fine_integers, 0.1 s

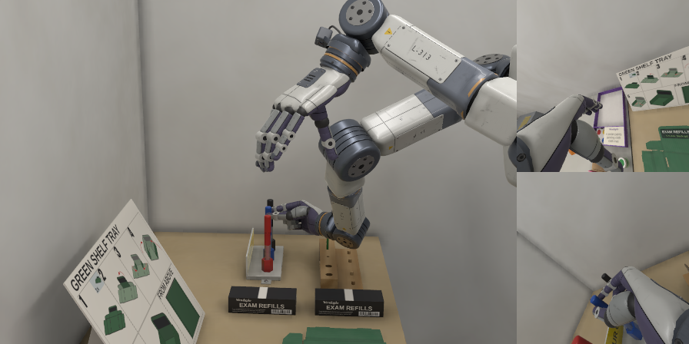R 394 -613 138, 88 -47 -9, -47 -88 2, 6, tips 15 30 125, 16 58 126, 6 44 64, -10 42 58, -22 41 52. L 625 -8 452, 0 0 -100, -100 0 0, 96, tips 15 12 123, 21 -106 124, 4 -106 125, -13 -107 122, -28 -104 102. Base. Camera 1090 915 718, -38 -88 -27, -92 40 0
39384,-61300,13769,20388,-4862,18540,595,1515,3025,12500,1564,5817,12628,642,4424,6437,-1032,4225,5765,-2165,4115,5226,62497,-834,45167,22212,-22210,-3,9600,1509,1198,12309,2107,-10567,12423,400,-10621,12529,-1252,-10688,12155,-2813,-10439,10221,0,0,0

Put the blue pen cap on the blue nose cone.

39392,-61304,13767,20388,-4860,18541,1063,1515,2620,12502,1514,6217,12631,634,4416,6415,-1043,4249,5760,-2106,4072,5291,62498,-841,45164,22205,-22215,-6,9600,1509,1198,12309,2107,-10567,12423,399,-10621,12529,-1252,-10688,12155,-2813,-10439,10221,5,4,2
